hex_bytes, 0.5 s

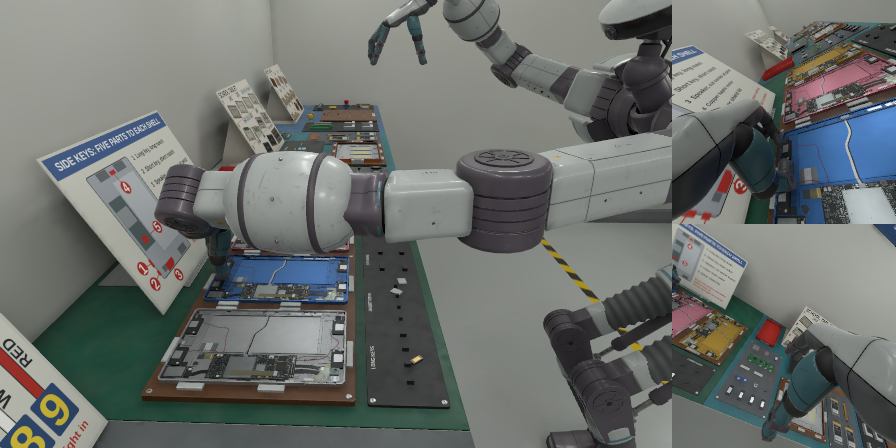R 182 84 1378, 0 100 0, -100 0 10, 119, tips 21 -14 152, 30 130 154, 6 130 155. L -228 434 767, 1 99 16, 25 15 -96, 12, tips 25 -35 136, 26 -80 135, 9 -54 93. Base. Camera 444, 0 41 91, 100 1 0

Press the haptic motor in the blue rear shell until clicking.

8008008008008008000008008008008008008008008008007199557606447DC7EEE907FD7AA7CC800800800800800800800801802
